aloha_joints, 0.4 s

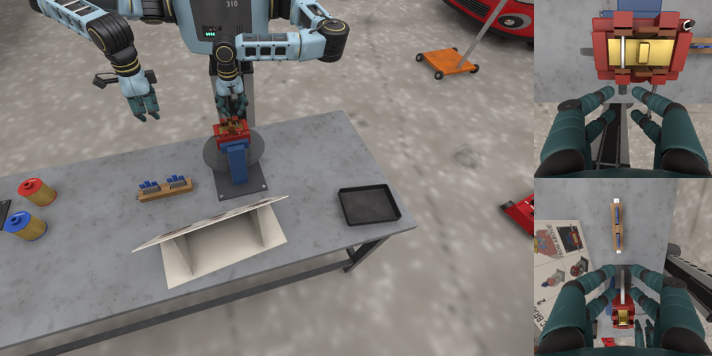R joints 126 51 -115 104 -68 88 39, 463 -223 376, 0 0 -100, -99 -16 0, 18, tips 19 -17 131, 19 17 131, -19 17 131, -19 -17 131. L joints 89 22 -88 113 -90 91 11, 362 8 278, 0 0 -100, 17 -98 0, 22, tips 19 19 131, 19 -19 131, -19 -19 131, -19 19 131. Torso joints 765. Base. Camera 1059 50 883, -55 6 -83, 10 99 1
[1.561, 0.384, -1.542, 1.972, -1.572, 1.594, 0.192, 0.19, 0.019, 0.019, 0.131, 0.019, -0.019, 0.131, -0.019, -0.019, 0.131, -0.019, 0.019, 0.131, 2.193, 0.885, -2.012, 1.811, -1.192, 1.534, 0.674, 0.16, 0.019, -0.017, 0.131, 0.019, 0.017, 0.131, -0.019, 0.017, 0.131, -0.019, -0.017, 0.131, 0.765, 0.000, 0.000, 0.000]

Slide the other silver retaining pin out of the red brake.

[1.551, 0.389, -1.556, 1.973, -1.589, 1.584, 0.189, 0.19, 0.019, 0.019, 0.131, 0.019, -0.019, 0.131, -0.019, -0.018, 0.131, -0.019, 0.019, 0.131, 2.193, 0.884, -2.012, 1.810, -1.192, 1.535, 0.674, 0.16, 0.019, -0.017, 0.130, 0.019, 0.017, 0.131, -0.019, 0.017, 0.131, -0.019, -0.017, 0.131, 0.765, 0.000, 0.000, 0.000]
